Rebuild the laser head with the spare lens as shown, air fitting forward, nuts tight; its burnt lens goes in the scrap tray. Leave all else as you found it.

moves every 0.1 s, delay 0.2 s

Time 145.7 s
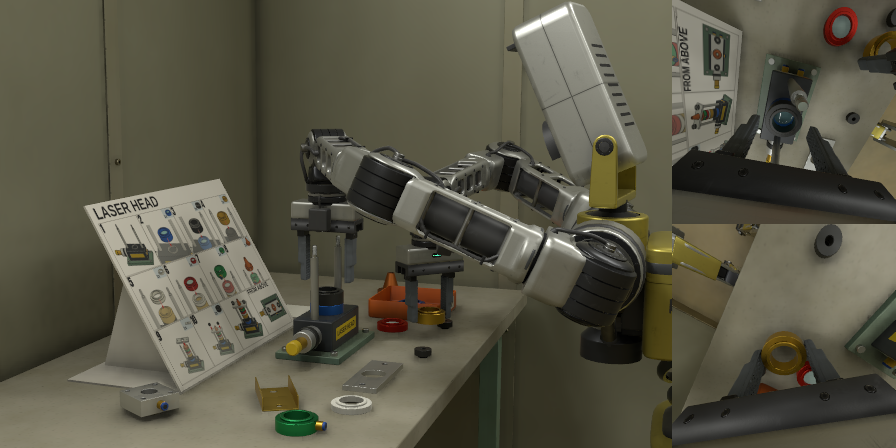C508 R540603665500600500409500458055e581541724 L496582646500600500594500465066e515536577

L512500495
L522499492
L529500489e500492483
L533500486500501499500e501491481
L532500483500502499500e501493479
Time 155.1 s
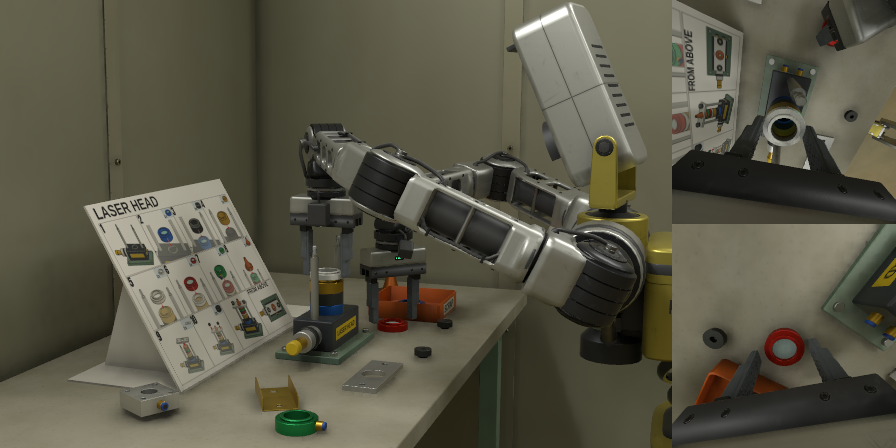C508 R525608678500600500409500459066e579547724 L495580646500600500594500465054e516535577

Re500498500
R500501500
hold
hold
R500500500500500500460 L500501500500500500511
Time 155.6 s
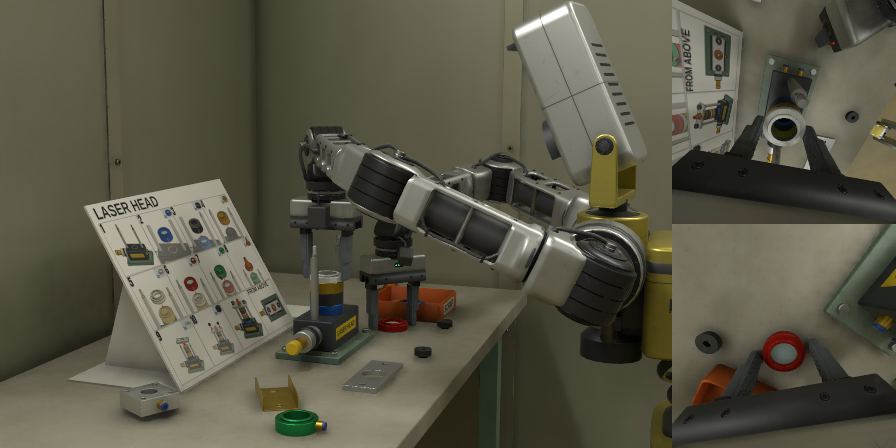C508 R525610678500600500409500459066e579547724 L495581646500600500594500465054e516535577

R500500500500500500460
R500499500500500500460
R500499500500500500490
R500500500500500500490
R500500500500500500490 L500499500
L500498500
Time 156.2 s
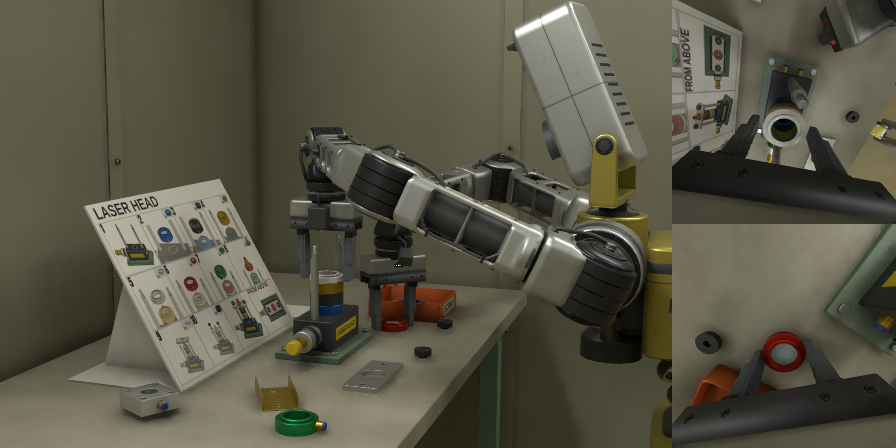C508 R525610678500600500409500459055e579547724 L495581646500600500594500465065e516535577

R500499500 L501494500
R500498500 L501489500
R500493500 L500487500
R500488500 L500488500
R500486500 L500493500
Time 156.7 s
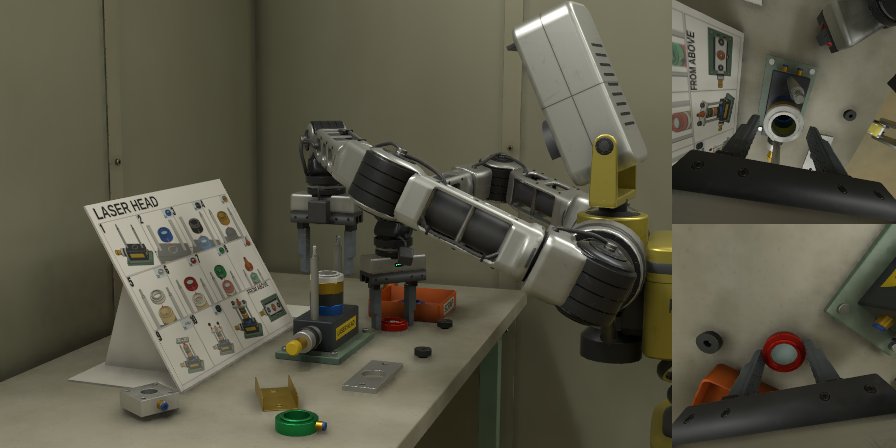C508 R525609678500600500409500459055e579547724 L495578646500600500594500465065e516535577

R500486500
R500491500 L500500500
hold
hold
L505500498
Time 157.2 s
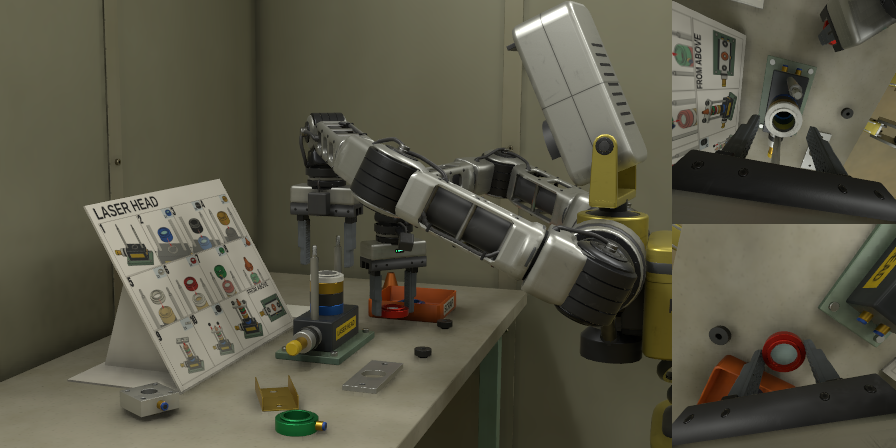C508 R525603678500600500409500459055e580545724 L496575646500600500593500464065e517533578

L512500495
L522500492
L530500488e500492482
L533500485500499500500e501491479
R500499499 L532500482500498500503e501492477
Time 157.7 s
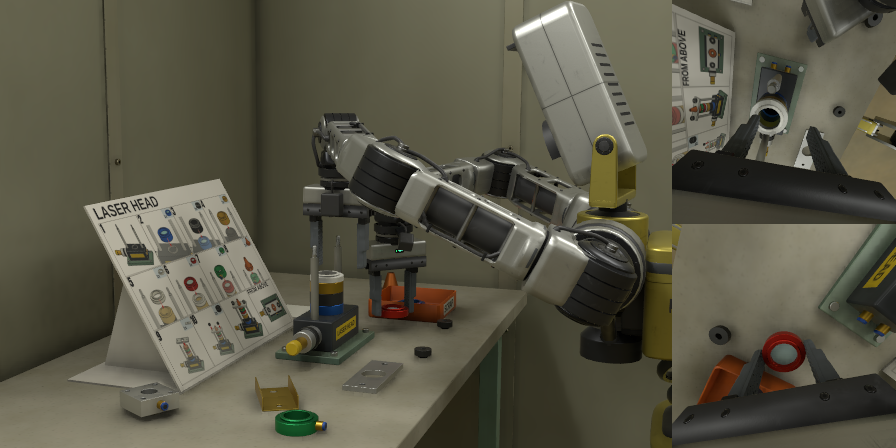C508 R525603678500600500409500459055e580545724 L504575642500600500593500464065e516531572

R502497495500503500500 L522501474500495500500
R505494488500506500500 L511503465500491499500
R507490477500512500500 L499507458500488499500
R507486468500517500500e489485486 L492510455499487499500
R504484462500520500500e485481480 L487512454499486499500
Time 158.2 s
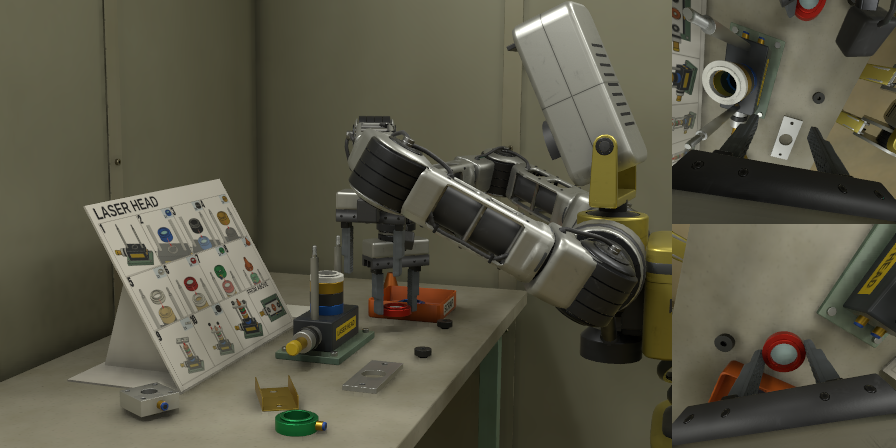C508 R527601672500600500405500468055e578543722 L513577626499600501597501477068e516530554

R501482460499521500500e483481476 L485513455500486500500
R496480461499522499500 L484514455500486500500
R491477463500521500500 L483515456499486500500e510511461
R487475466500519500500 L483516456499486500500e511512464
R485473470500517500500 L483515457500486500500e512515465
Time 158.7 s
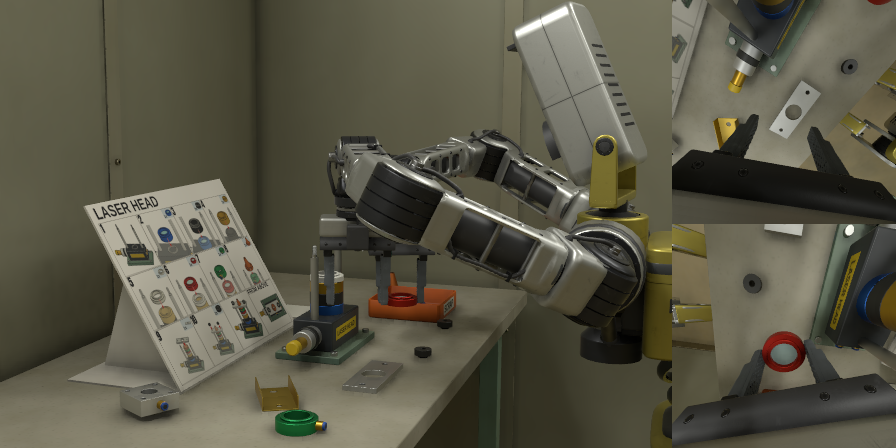C508 R525591652500600500400500506055e569533709 L505584602500600500600500503068e519536531

R481472475500516500500 L484515456500487500500e514516466
R477473481500514500500 L485514456499487500500e516516468
R474479490499509501500 L485513455499486500500e517516470
R472486499500505501500 L485513455500486500500e518516472
R471493506500503500500 L486513455500486500500
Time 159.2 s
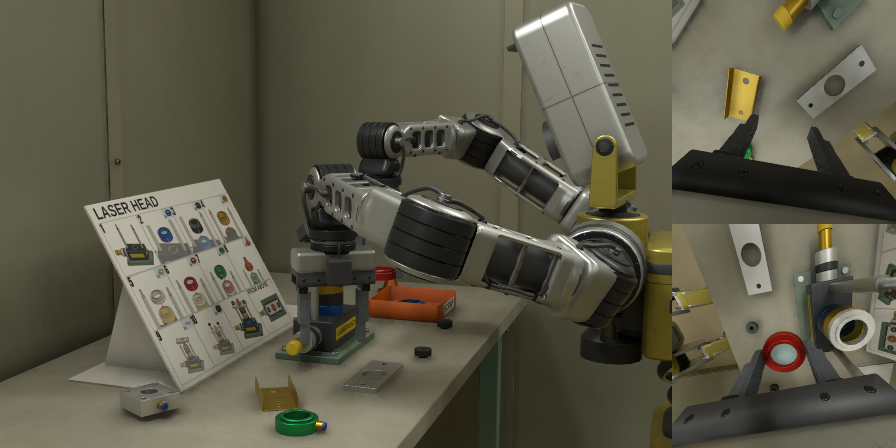C508 R514577640500600500405500533055e562527694 L496592578500600500596500529068e527545513

R470499510500501500500 L486514455499486500500
R470501511 L485513457499486500500
R473501510 L486512461500487500500
R480500508 L490510470500491500500
R487500505 L493506481499494500500
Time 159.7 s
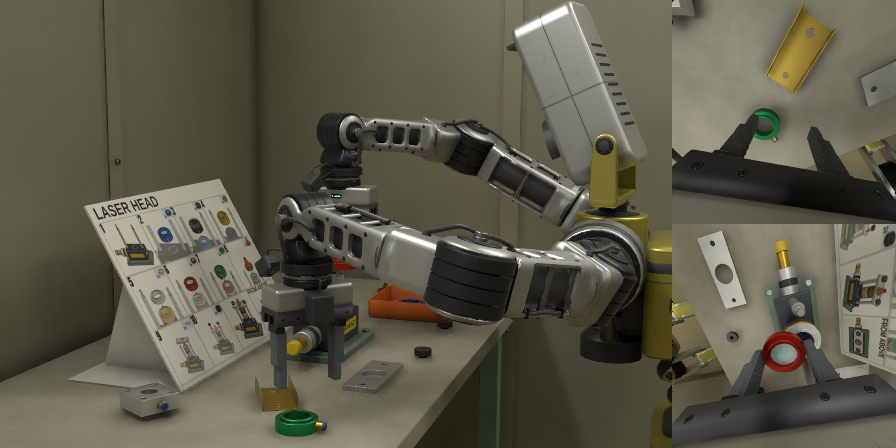C508 R500575644501600500406501535055e558529687 L489599557500600500586500550068e534552503

R494499502 L496502491
R498500501
hold
hold
R500501500 L500504501501500500500
R500502500 L500508501501499501500
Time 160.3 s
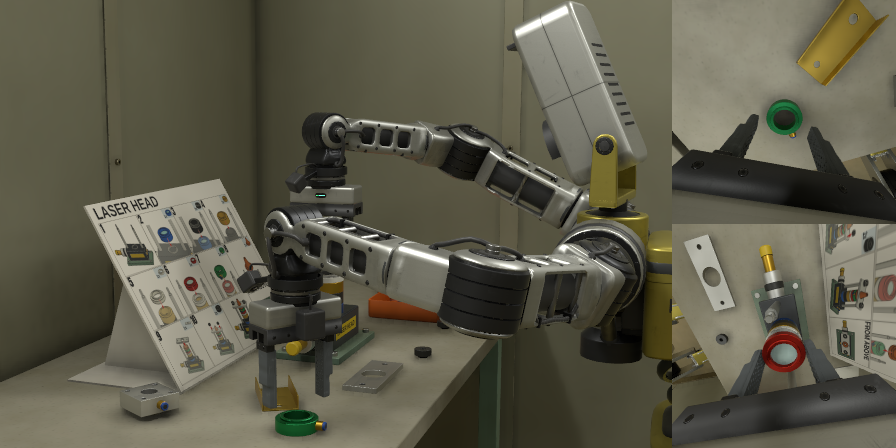C508 R495575646500600500406500535055e555531684 L486601549500600499582500557068e538555500

R500505499 L501512500
R500506499 L501514500500499500500
R500506500 L500514500
R499505501 L500512501500499500500
R500503500 L500508501
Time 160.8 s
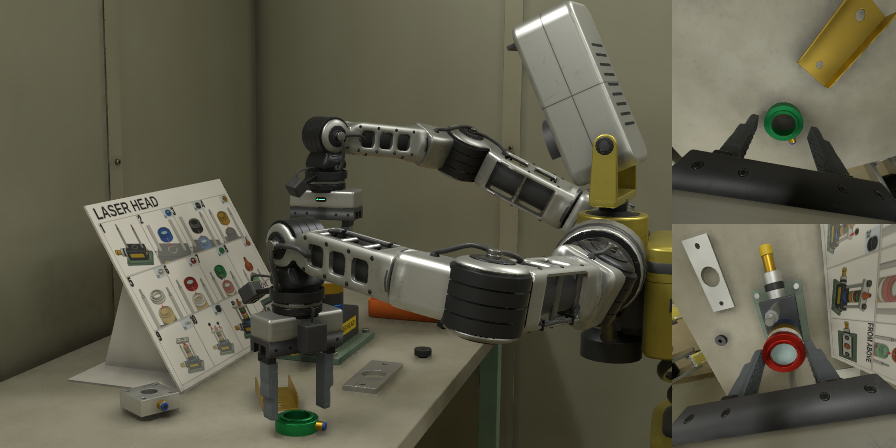C508 R495577646500600500406500535055e555532685 L487606550500600500582500558068e538557499

R500502500 L500505500
hold
hold
hold
R500500500500500500511 L500500500500500500460
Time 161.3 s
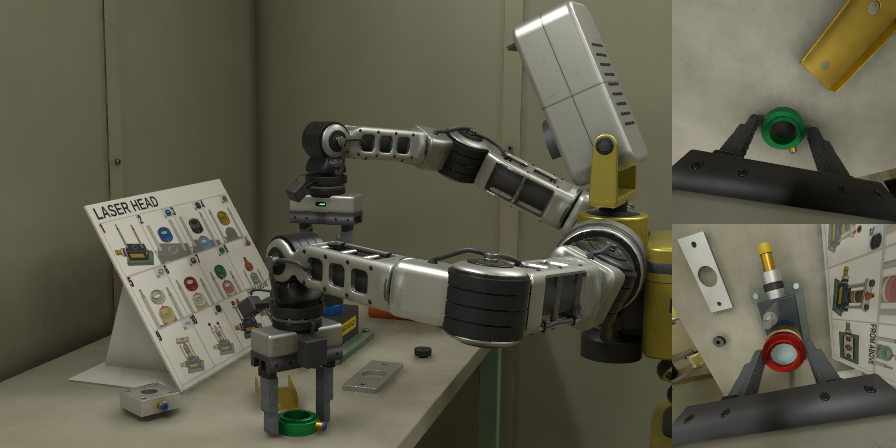C508 R495578646500600500406500535055e555533685 L487610550500600500581500558068e538558499

L500500500500500500460
L500500500500500500460
L500500500500500500490
L500500500500500500490
L500500500500500500490
R500496500
R500491500
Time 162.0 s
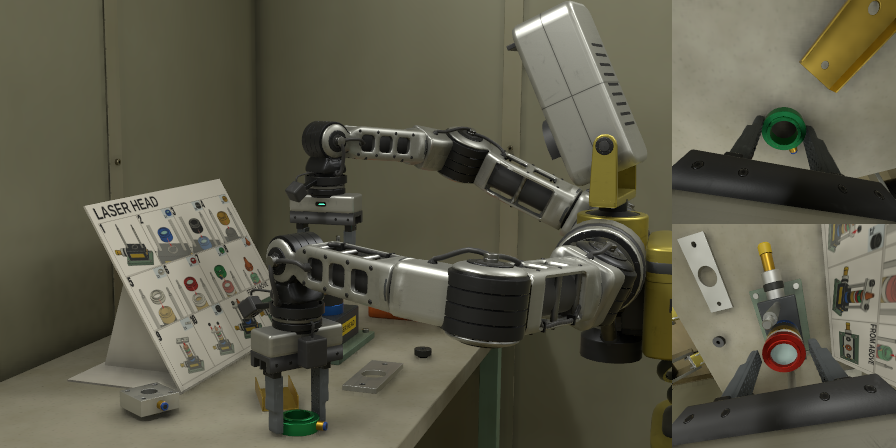C508 R495579646500600500406500535066e555533685 L487610550500600500581500558054e538558499

R500487500 L500496500
R500486500 L500490500
R500489500 L499486500
R500494499 L499485500
L500488500
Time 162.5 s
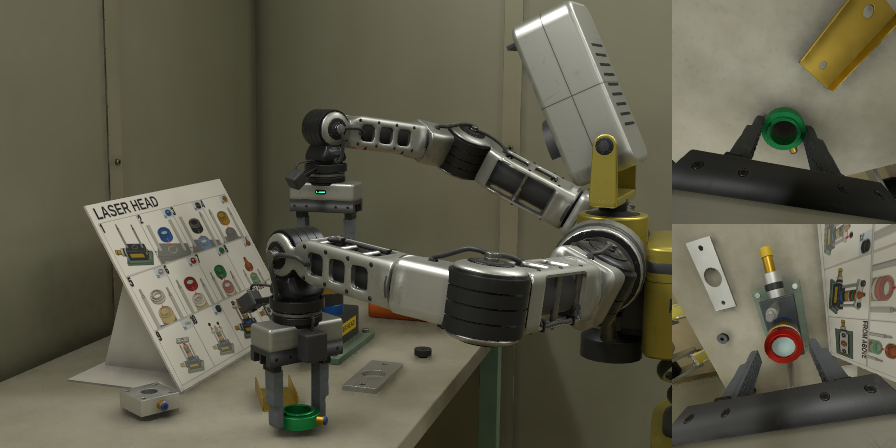C508 R495573646500600500406500535066e556531683 L487606550500600500581500558054e538557499

hold
hold
hold
R505500498 L502498506e499493502
R512500496 L504495514e495492505
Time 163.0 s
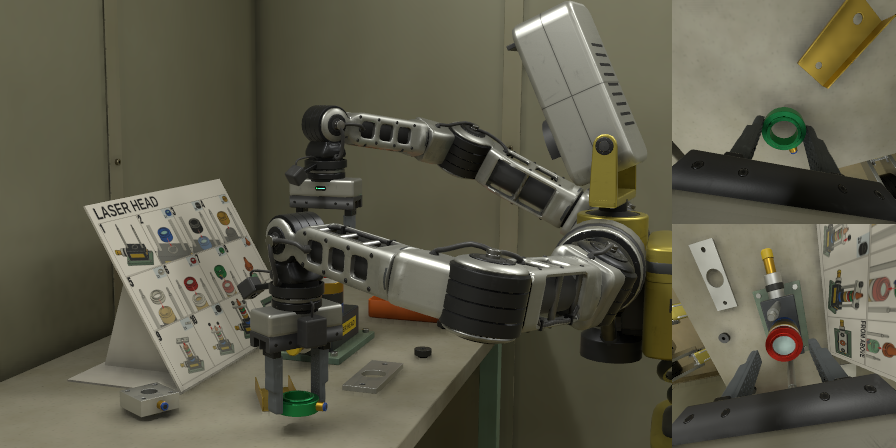C508 R495572646500600500406500535066e556530683 L487603550500600500581500558054e538556499

R522500493 L508490525
R530500490 L511488534
R534500490e514488516 L513486540
R534499494 L513485542
R530499507500500500500 L513484543
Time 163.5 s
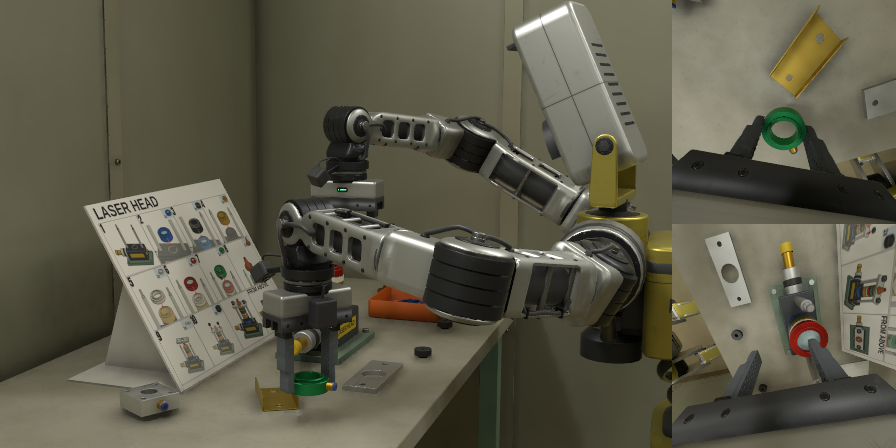C508 R506572642500600500406500535066e559528688 L490599562500600500581500559054e534552503

R525498521 L513485543501501500500e484481525
R518500534 L514485543e485480527
R512503542 L514484542e485481530
R508506547 L513485542e486482532
R506509548 L513485542
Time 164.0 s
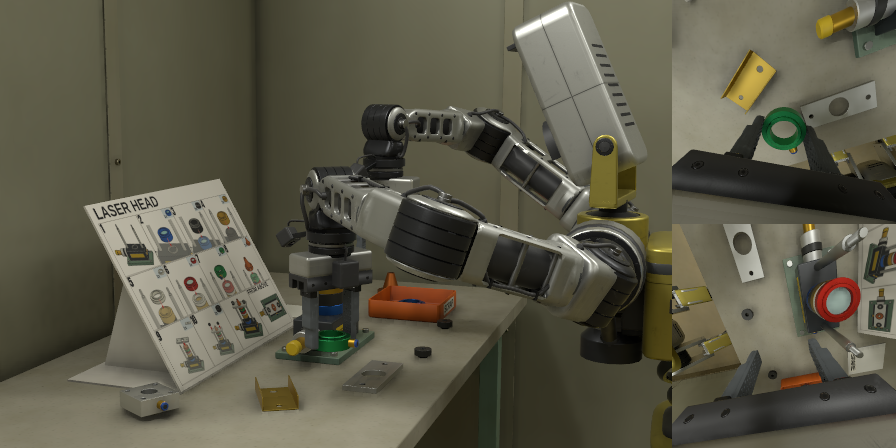C508 R519572651499600500406499535066e569525701 L498591585499600500582500558054e525543516

R504511547 L513485542500501500500
R503512546 L513485543
R502513546 L514485543
R502514547e519512520 L514485542e496484538
R502513547e519511518 L513485542e499484539
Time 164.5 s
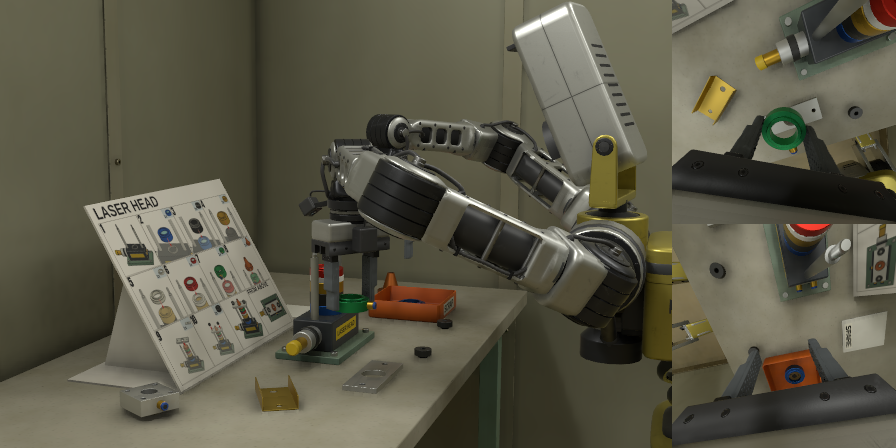C508 R522577677500600500406500535066e580531717 L505583608500600500582500557054e518534535

R502512546e518512516 L513485542e501487540
R502513547e517513514 L512486542e502490540
R503512547 L509486540e504491539
R504511546 L501489534
R504511546 L491492527501501500500
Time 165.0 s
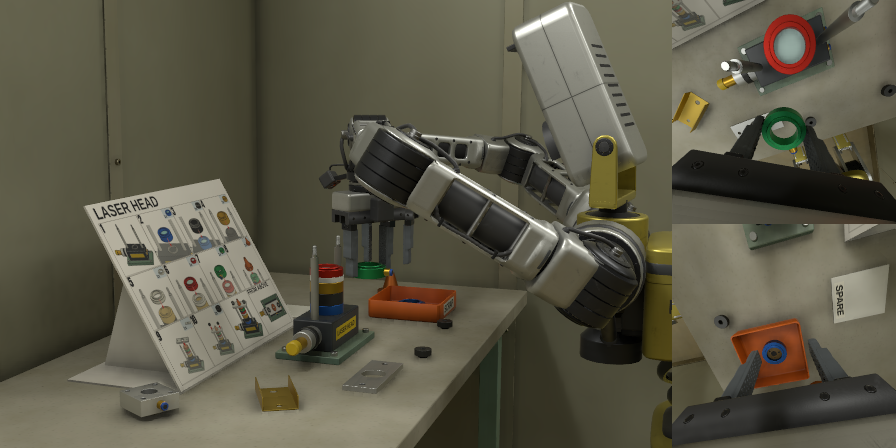C508 R524585702500600500406500535066e590538727 L513575631500600500582500557054e518527557

R504511547 L480496519
R505510547 L472499514500500500500
R505509547 L469501511
R505510546 L471500510
R504510544 L479500508
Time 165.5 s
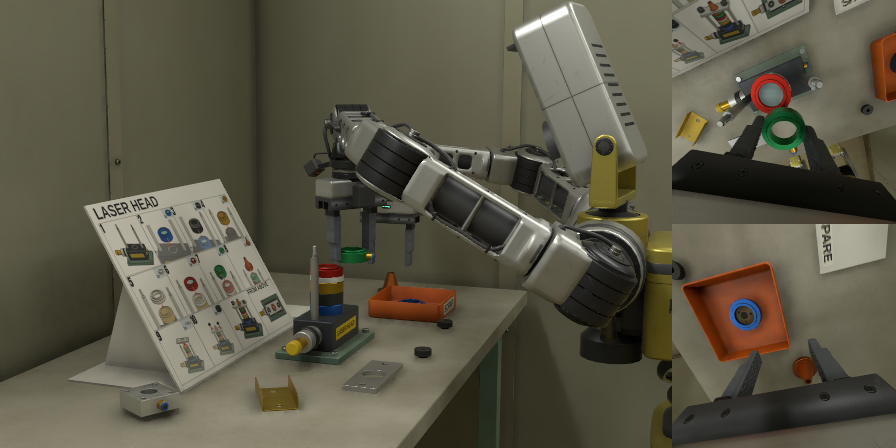C508 R526590728500600500406500535066e597545732 L504572643500600500582500557054e519527572

R503510541e500503501 L487500505e503500509
R502508531 L493500502
R500505520
R500503509
hold
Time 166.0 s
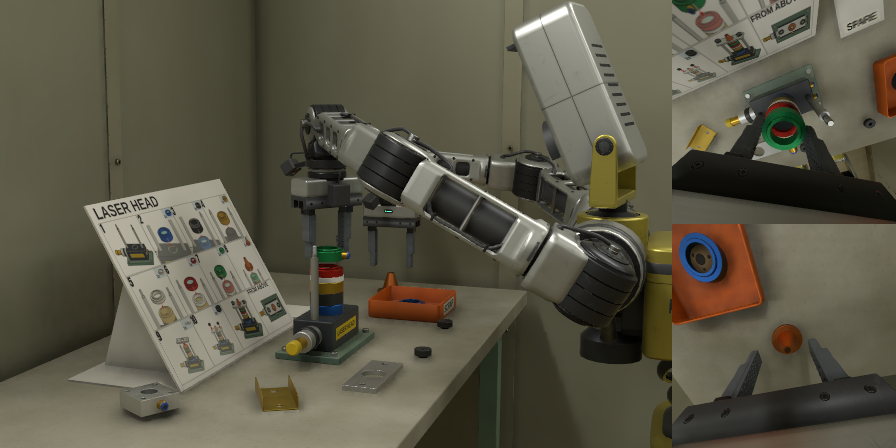C508 R528596749500600500406500535066e598548733 L496572646500600500582500557054e519530579

R500500500
hold
hold
R500503500 L500501500
R500507500 L500503499
R500514500 L499505499
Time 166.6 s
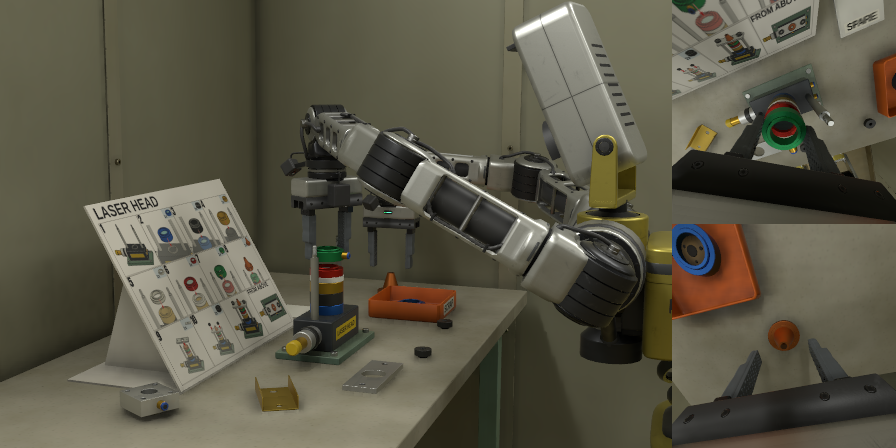C508 R528596750500600500406500535066e598548733 L496572646500600500582500557054e519530579

R500519500500501500500 L499506500
R500520500 L500505500
R500519500 L500504500
R500515499 L500503500
R500513500 L500502500
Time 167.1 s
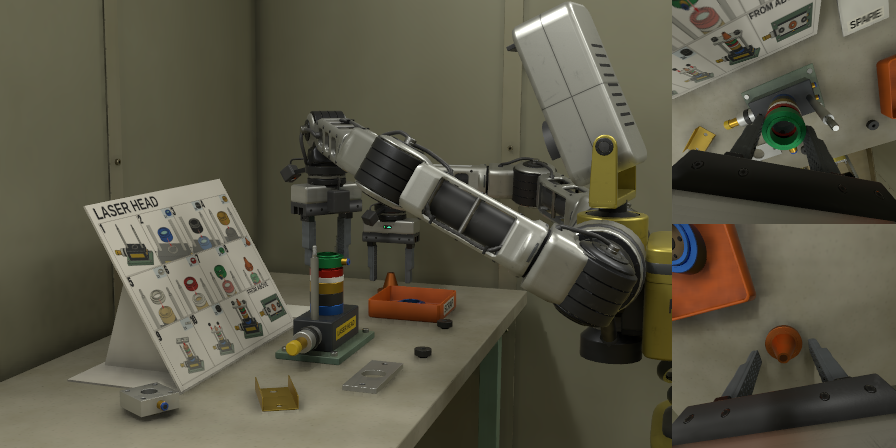C508 R528605750500600500406500535066e598552734 L495575646500600500582500557054e518531578

R500508500 L500501499
R500505500
hold
R500501500
hold
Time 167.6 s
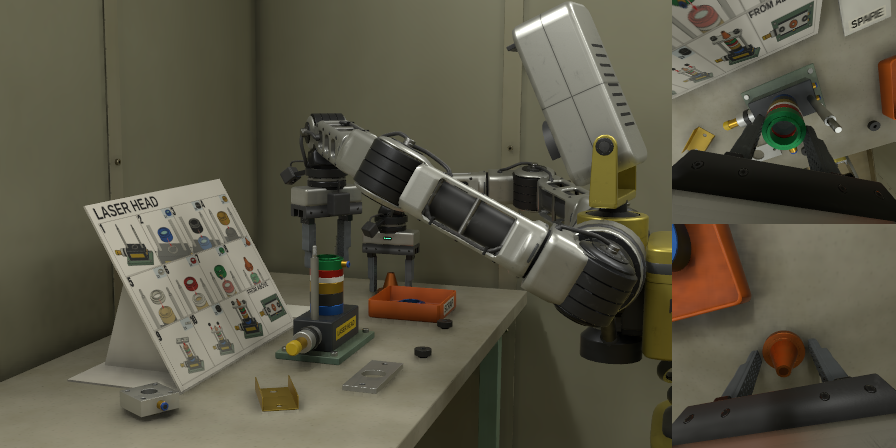C508 R528610750500600500407500536066e599553735 L495575646500600500582500557054e518531578

hold
R500500500500500500460 L500500500500500500512
R500500500500500500460
R500500500500500500460
R500500500500500500490
R500500500500500500490
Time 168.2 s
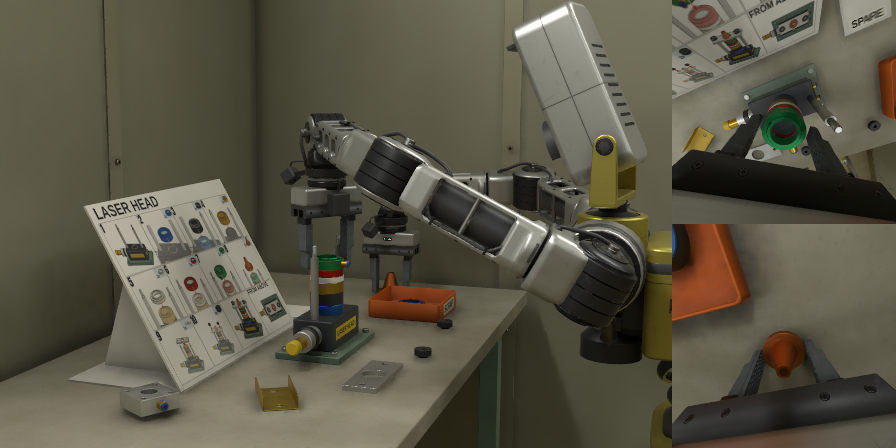C508 R528610750500600500407500536055e599553735 L495575646500600500582500557066e518531578

R500499500500500500490
L500496500
L500489500
R500496500 L500484500
R500490500 L500483500
R499485500 L500487500
R500484500
R500487500 L500499500
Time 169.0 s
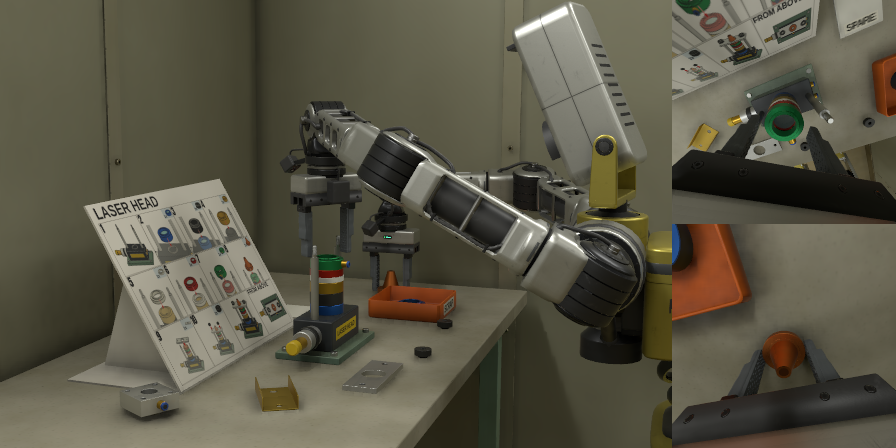C508 R528608750500600500407500536055e599553734 L495570646500600500582500557066e519529579

hold
hold
hold
R500496494 L506500498
R500491486 L512500496
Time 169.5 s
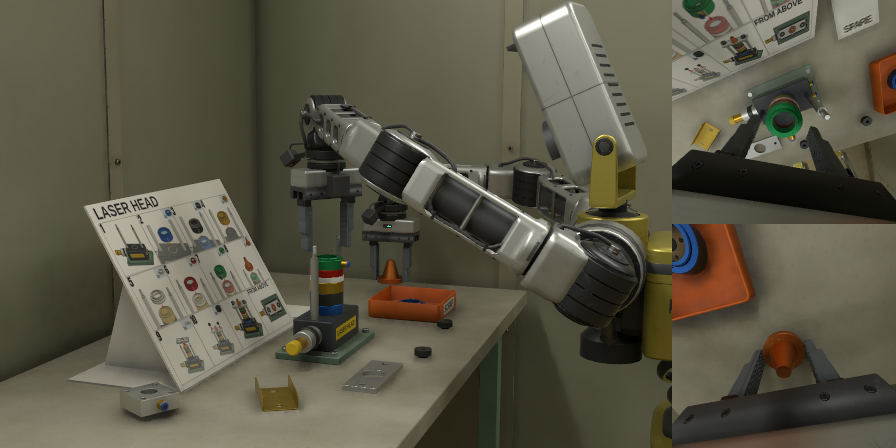C508 R528603750500600500407500536055e598551734 L495568646500600500582500557066e520529579

R500485475 L520499492
R499483466e503490498 L528500489e500491481
R498484459e500489497 L532501487e502490479
R497486456e496490496 L531502486500502500503e501492480
R496490454 L525508482500508499500e498498478
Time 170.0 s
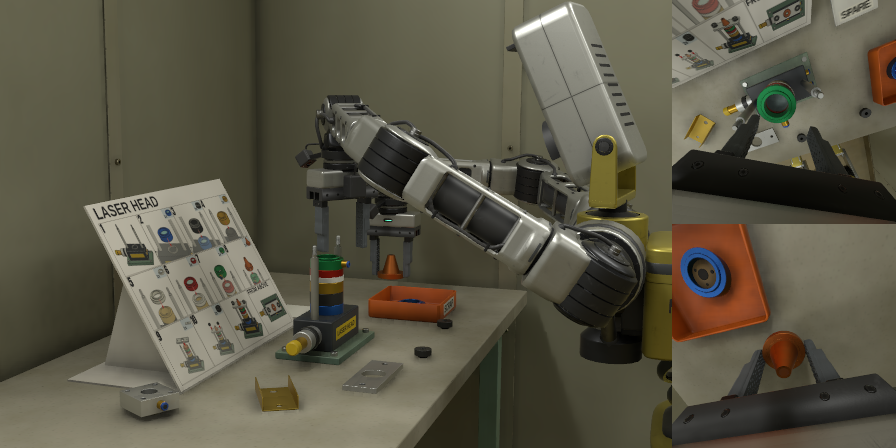C508 R528598740500600500407500536055e599549734 L504568643500600500582500557066e520526573

R495492453 L517515477500513499500
R495494452 L508524472500519499500
R496495453 L501529468499524500500
R498496453 L498531467499526500500
R499495453e485489490 L499530467500526500500
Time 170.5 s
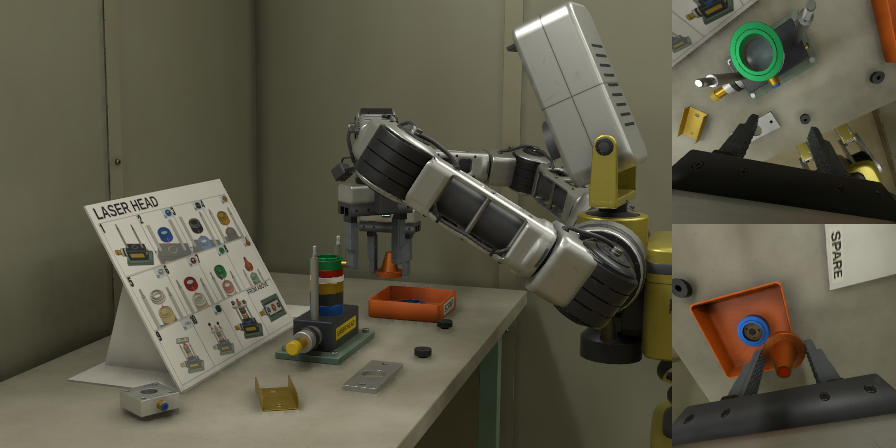C508 R525593715500600500407500536055e595544731 L515575631500600500591500540069e518527559

R499493453e484487488 L499530466500526499500
R499492453e482488486 L498531466500526500500
R500490453e482488485 L498530468500525500500
R501488454 L499527471499523500500
R501486455 L499520478499517500500
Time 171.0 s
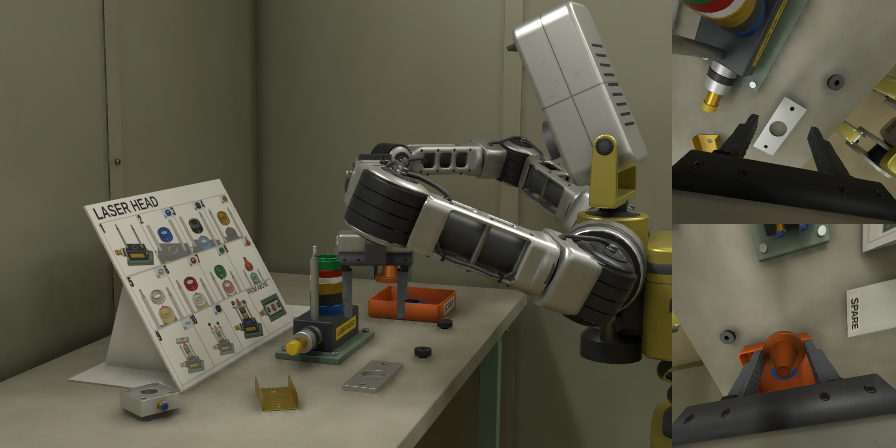C508 R524590687500600500407500536055e584537724 L514593612500600500599500488069e514541537

R499485456 L500514485500511500500
R498482456 L500507493500506500500
R497480457
R494479458e483483470
R491479459 L500499500
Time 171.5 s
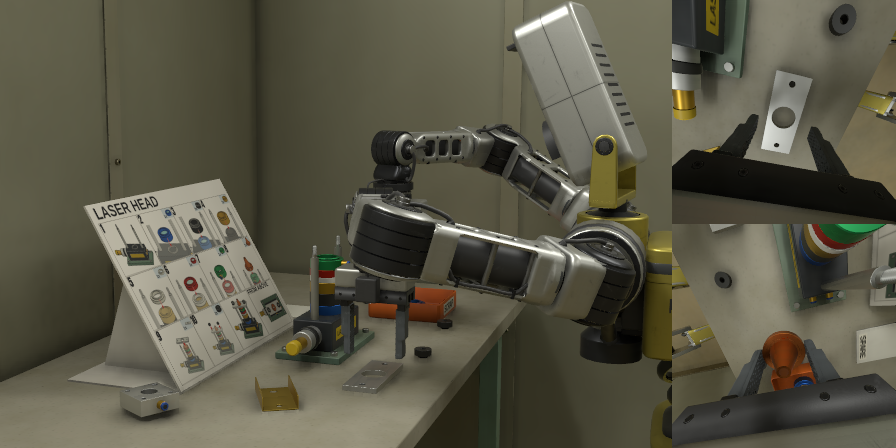C508 R524581662500600500407500536055e574530712 L513601603500600500593500464069e515546531

R487478461
R483479466
R477483477
R473488487
R470494499
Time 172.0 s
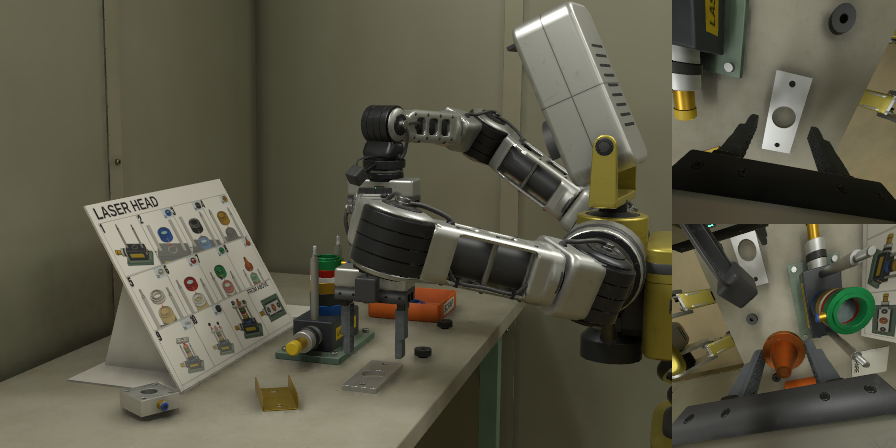C508 R518571644500600500407500536055e566525697 L513601603500600500593500465069e515546531

R469498507
R469500511
R471500511
R478499508
R486500506
